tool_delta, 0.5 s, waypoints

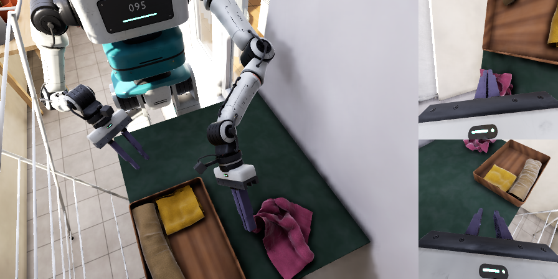R -247 715 421, 52 77 -36, -61 5 -79, 33. L 86 694 205, 28 64 -72, -50 73 46, 2. Base. Camera 784, -3 82 57, 100 3 0

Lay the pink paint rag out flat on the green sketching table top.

R500500500 L519440439505502436498 B500500500
